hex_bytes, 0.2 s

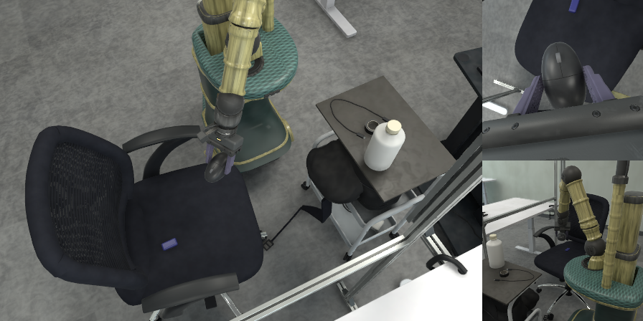R -146 1039 559, -25 89 -39, -82 3 57, 62. Camera 1813, -6 88 48, 100 7 0

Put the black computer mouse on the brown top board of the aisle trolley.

6D265B6A68B48046A185E
